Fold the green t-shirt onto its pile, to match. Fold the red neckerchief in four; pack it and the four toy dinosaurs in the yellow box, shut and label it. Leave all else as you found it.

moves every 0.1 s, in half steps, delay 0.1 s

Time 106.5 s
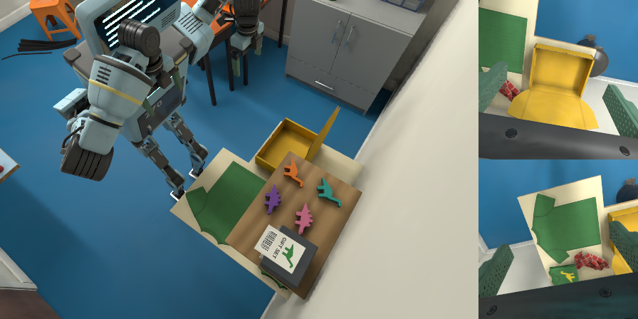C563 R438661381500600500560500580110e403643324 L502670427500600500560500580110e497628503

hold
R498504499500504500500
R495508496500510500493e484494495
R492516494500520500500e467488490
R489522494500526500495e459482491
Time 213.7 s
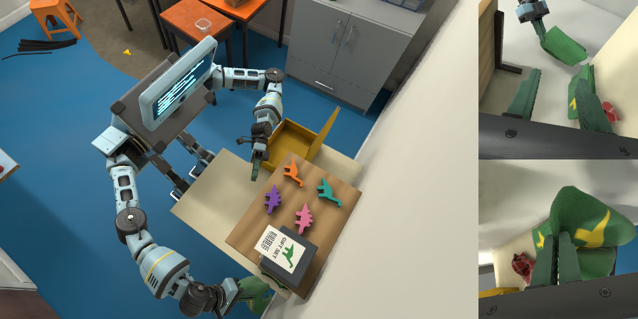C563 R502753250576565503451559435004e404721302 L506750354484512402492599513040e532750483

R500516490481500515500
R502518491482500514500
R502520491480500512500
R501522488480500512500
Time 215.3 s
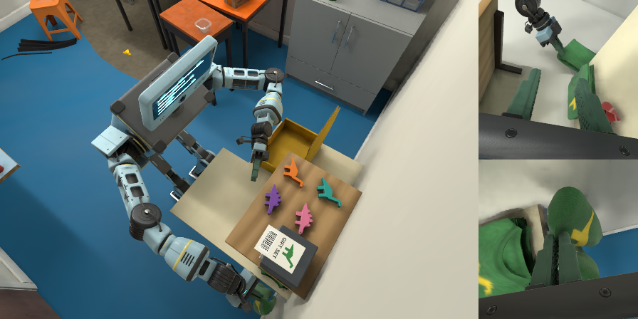C563 R508774249556579476441517421004e414723306 L506750354484512402492599513040e532750483

hold
hold
hold
hold
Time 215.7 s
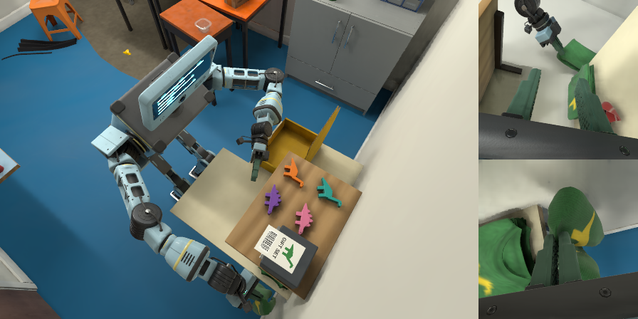C563 R508774249555580476441517421004e414723306 L506750354484512402492599513040e532750483

hold
hold
hold
hold
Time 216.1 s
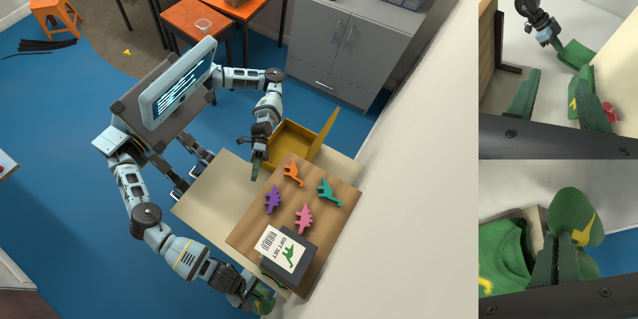C563 R508774249555580476441517421004e414723306 L506750354484512402492599513040e532750483

hold
hold
hold
hold
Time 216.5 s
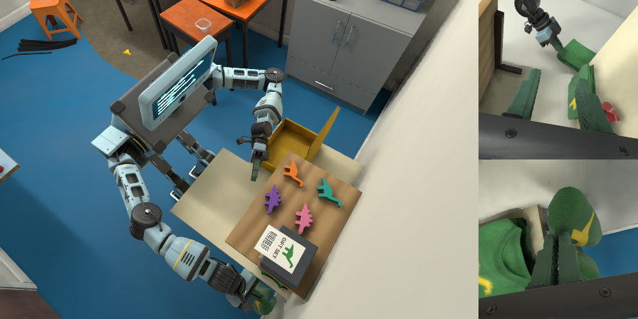C563 R508774249555580476441517421004e414723306 L506750354484512402492599513040e532750483

hold
hold
hold
hold
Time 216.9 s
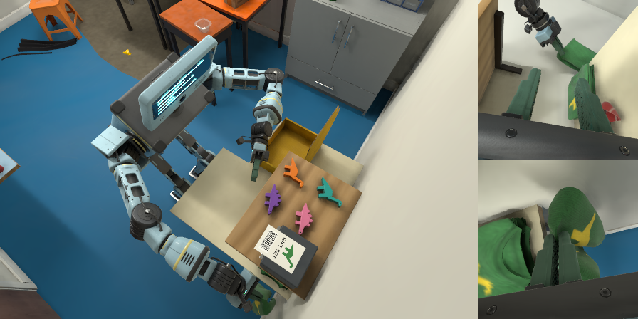C563 R508774249555580476441517421004e414723306 L506750354484512402492599513040e532750483

hold
hold
hold
hold
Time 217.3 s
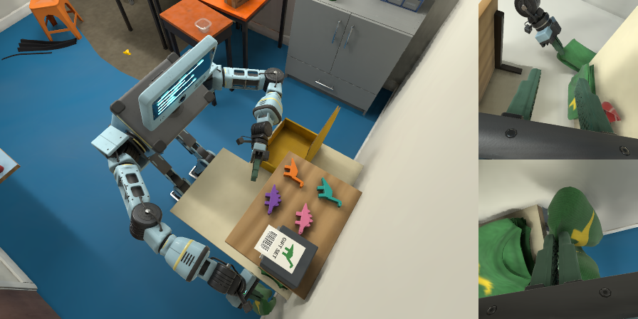C563 R508774249555580476441517421004e414723306 L506750354484512402492599513040e532750483

hold
hold
R504502505504500498500
R507504511508500493500
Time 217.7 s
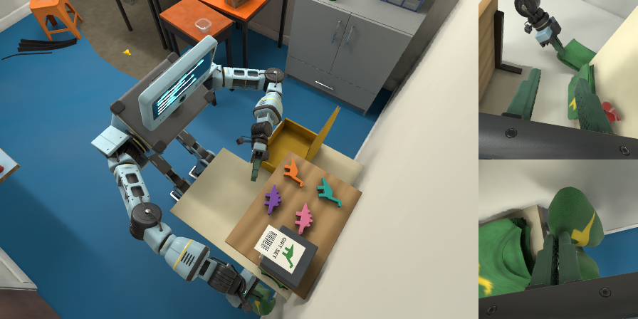C563 R508774250556580477441518421004e414723306 L506750354484512402492599513040e532750483

R512506514513500490500
R514506518516500489500
R516506522517500488500
R517504523515500487500
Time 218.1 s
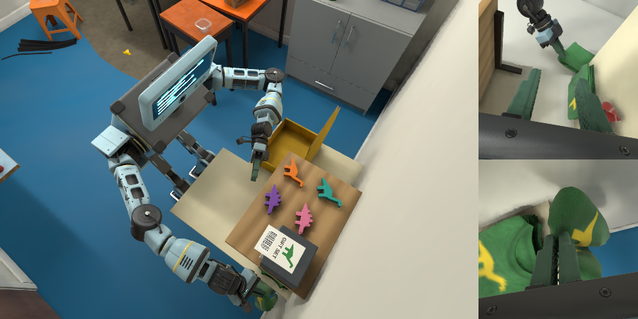C563 R511775254562577485443532424004e413726305 L507750354484512402492599513040e532750483

R517504523514500488500
R519502525513500490500
R519504525511500493500
R519504525506500495500
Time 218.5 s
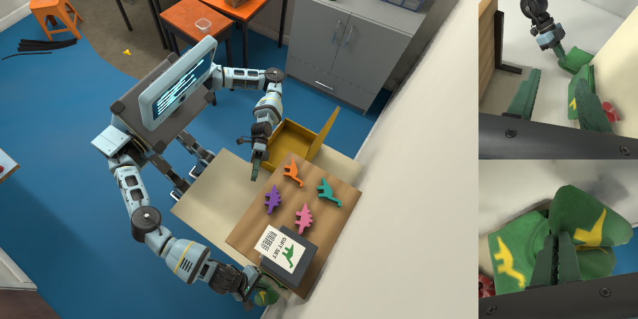C563 R515776259568573492445543428004e413728305 L506750354484512402492599513040e532750483

R519502528
R521502529502500497500
R522500530504500498500
R522502530504498498500
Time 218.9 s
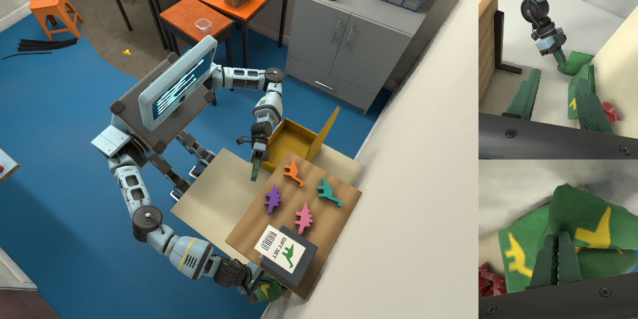C563 R519777265569572494446546429004e415728306 L506750354484512402492599513040e532750483

R521502529
R519502528
R519500528
R521502529499500502500
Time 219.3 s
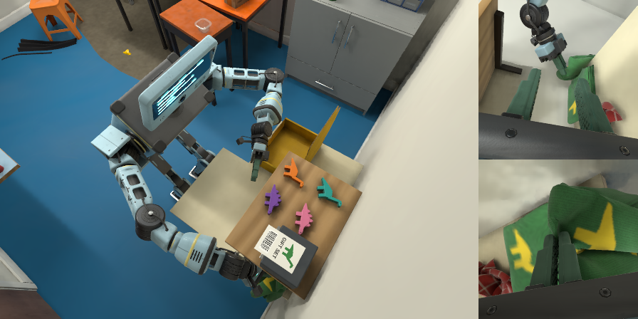C563 R524777272569572495447546429004e417727307 L506750354484512402492599513040e532750483

R522502527
R520500526499500502500
R519500528
R518500526497500500500
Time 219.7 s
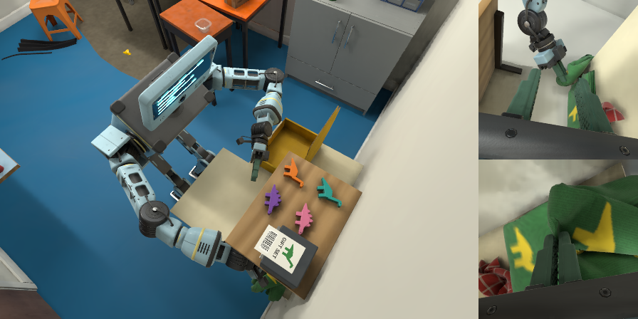C563 R528777277569572494446545429004e420725309 L506750354484512402492599513040e532750483

R516500522
R512500514
R505502506
hold
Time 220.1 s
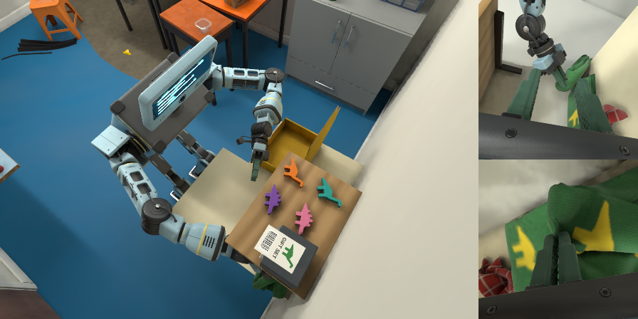C563 R531777280569572493446544428004e422725311 L506750354484512402492599513040e532750483

hold
hold
hold
R498498499504500498500 L496502515503500502500
R496496495509500495500 L490502533508502506500
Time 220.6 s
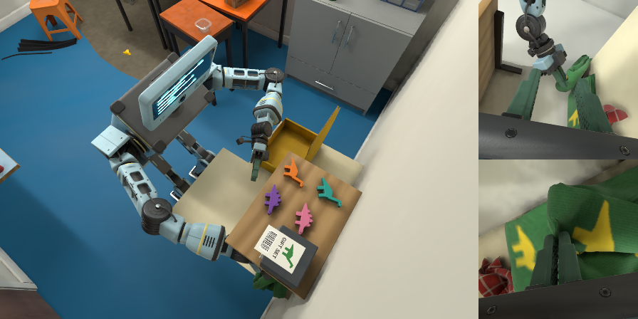C563 R531777280569572494447545428004e422725311 L506751355484513402491599514040e532750484

R492492491513500490500 L484504551513502510500
R489490489515500487500 L479506562517502513500
R485488486518500486500 L480510568519502515500e493452558
R483486482518500486500 L482510569519502515500
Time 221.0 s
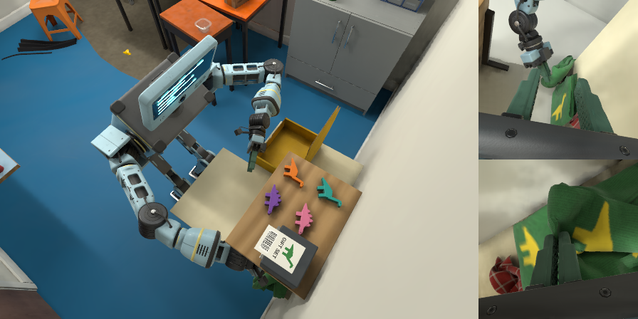C563 R528776278575566502451557434004e417729307 L502752368481522404482595525040e531742495

R482486478514500488500 L481512566519504515500
R478486476511500493500 L483516565519504515500
R474484472 L487516563517502513500
R469482468502500497500 L487516563519502512500
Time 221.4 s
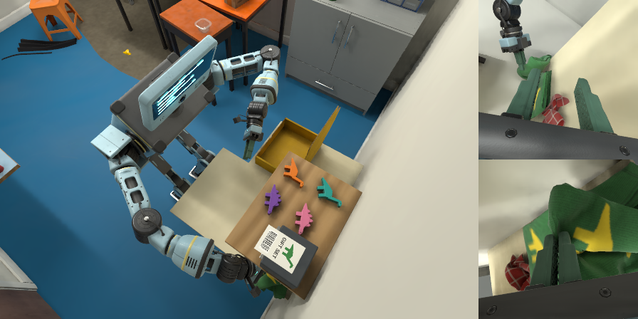C563 R523772273578562507454565439004e412731304 L499755382476532408472588538040e527736509

R467480464 L488516561520504513500
R465482463503500500500 L489518560519504515500
R467482467503500500500 L491518557517504513500
R466480469 L494520556517502513500
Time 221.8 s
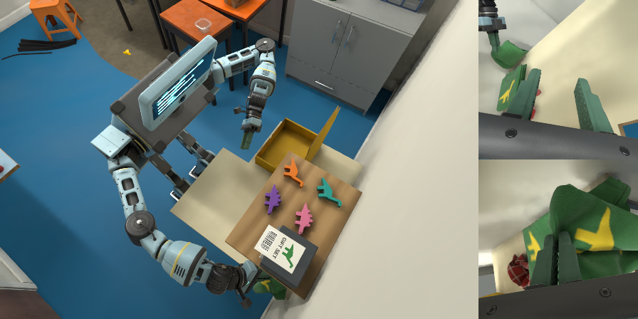C563 R515768264579561508455567440004e408731302 L496759397470543415464578552040e522736520

R465482470495500504500 L494522556520502513500
R461486472488500509500 L497522556520502513500
R457486477483500512500 L500524553519502515500
R452488480482500514500 L500530553519504515500
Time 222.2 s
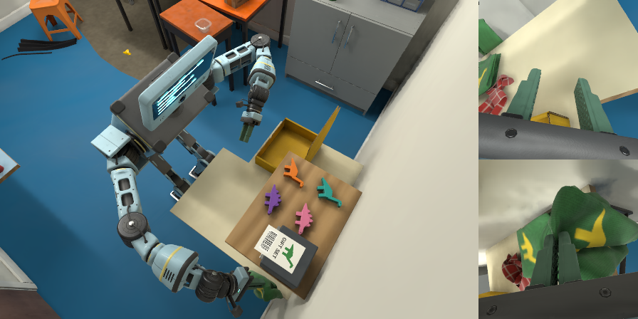C563 R508765259576565503452559435004e402727300 L496763408465550421457567561040e516737529

R451486488482500514500 L501536551519504515500
R455486493482500514500 L502542550519502515500
R460486502483500515500 L502546550519502515500
R463486512485500513500 L505550549517502513500
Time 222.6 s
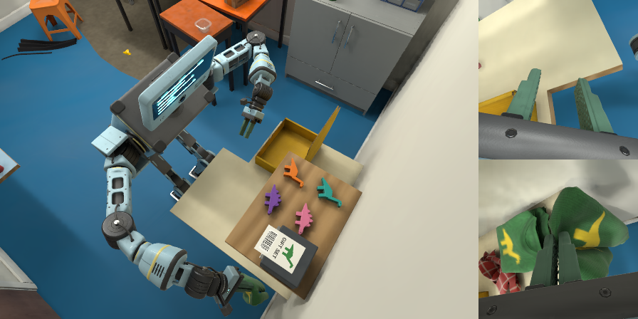C563 R498762257569572494446545428004e393720299 L496772419457556429452552570040e511739535

R465484519486500512500 L506552548519502512500
R464482523487500510500 L506552545519504512500
R465482526488500509500e457482500 L506544535516502512500
R462482526488500509500e457494497 L506532525511502509500
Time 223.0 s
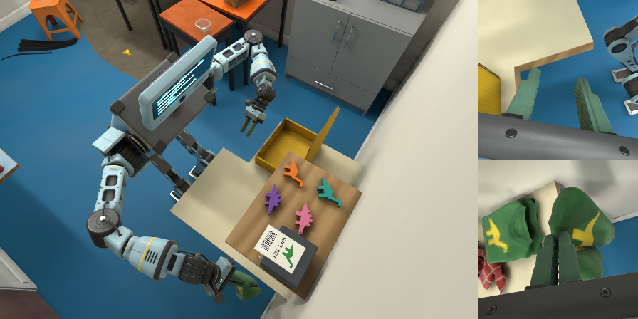C563 R490758262563576486443533425004e384713299 L497783429450560437449538577040e508740538

R461482528487500510500e458496498 L502518514
R461480531487500510500e460496499 L502506504503500500500
R461482531487500510500e466498499 L500500500
R464482530490500510500e470500500
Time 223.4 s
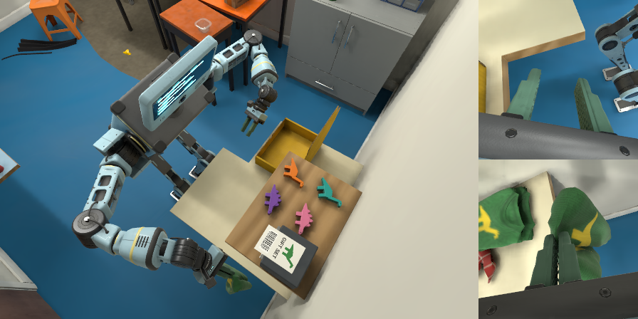C563 R481754269558579478441521422004e375713298 L497785431449561439449535578040e508740539

R467484530491500508500e473504499
R467484533491500508500e474512498
R468482538491500508500e476508499
R469482539492500507500e478510498
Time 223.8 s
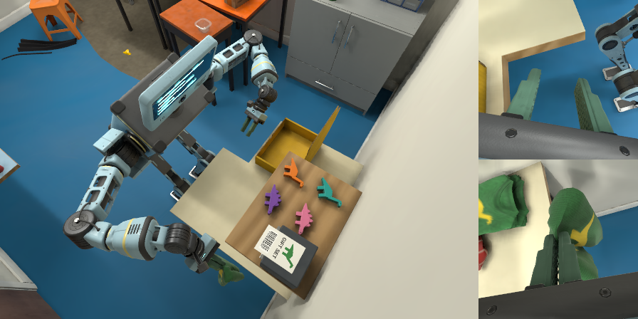C563 R474750276553580473440512421004e369714298 L497785431449561439449535578040e508740539

R472480542491500505500e486508499
R477486543491500508500e491508498
R482488542491500508500e498504499
R485492542492500507500e504506498
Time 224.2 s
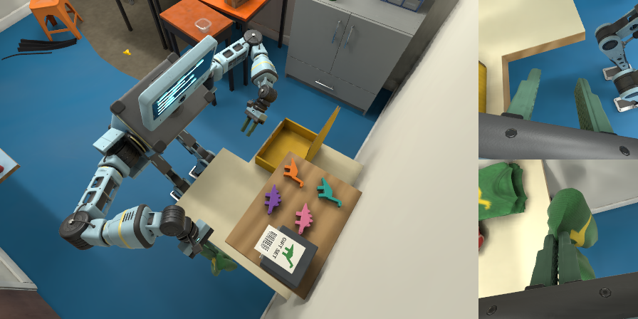C563 R469747285549581467440504420004e366716298 L497785431449561439449535578040e508740539

R494494541495500504500e510508497
R501498538498500503500e515508497
R507500541e520504498
R510500546e520494500
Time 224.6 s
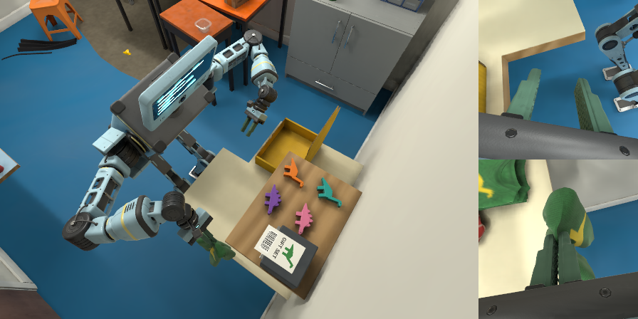C563 R468746294547581465440501420004e369718297 L497785431449561439449535578040e508740539

R516500548
R520500549
R519500540
R516500528499498502500
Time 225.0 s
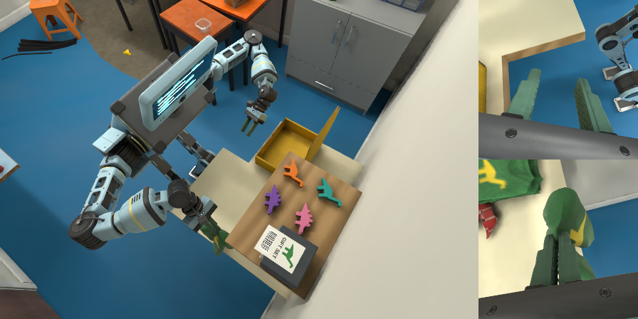C563 R472746304547581465440500420004e375715297 L497785431449561439449535578040e508740539

R509500515
R502500504500500500500
R500500500
hold
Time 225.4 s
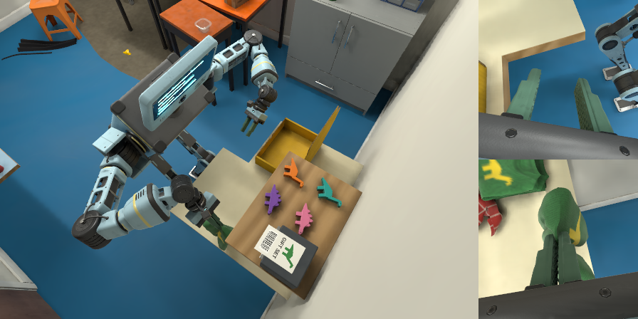C563 R473746306547581465440500420004e377715298 L497785431449561439449535578040e508740539

hold
hold
hold
hold
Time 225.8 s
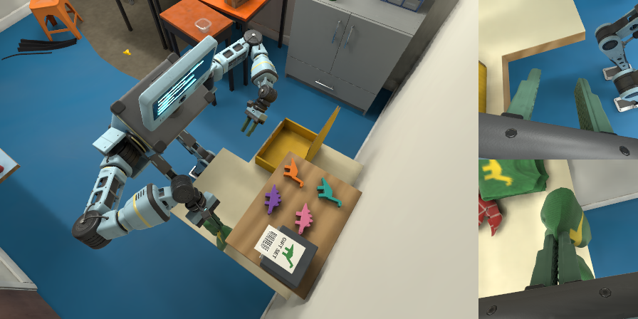C563 R473746306547581465440500420004e377715298 L497785431449561439449535578040e508740539

hold
hold
hold
hold
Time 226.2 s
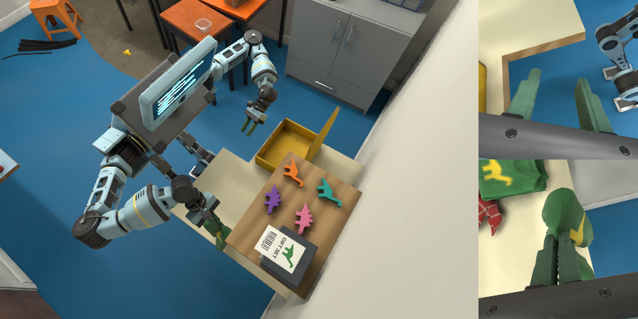C563 R473746306547581465440500420004e377715298 L497785431449561439449535578040e508740539

hold
hold
hold
hold
